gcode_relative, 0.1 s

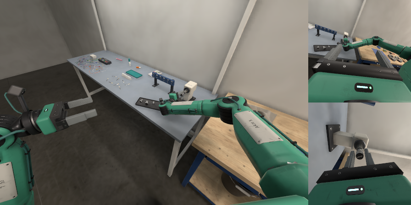R 805 -294 125, 67 -75 0, 28 25 93, 31. L 443 174 384, 44 -89 -7, -86 -45 26, 110. Camera 139 -9 646, 75 -8 -66, -11 -99 0

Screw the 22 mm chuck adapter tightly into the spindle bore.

T1 G91 G1 X-0.5 Y-0.6 Z0.0 A-0.9 B1.3 C0.1 S30.7
